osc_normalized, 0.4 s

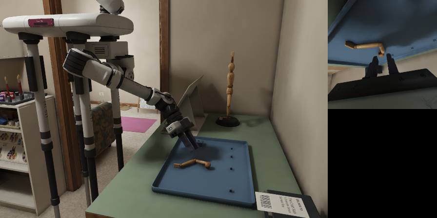R 658 -259 67, 62 -28 -73, 41 91 0, 25. Base. Camera 781 -1124 477, -26 92 -28, 96 27 -1

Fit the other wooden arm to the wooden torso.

[0.135, -0.059, -0.176, 0.012, 0.003, -0.015, 0.55, 0.000, 0.000, 0.000]
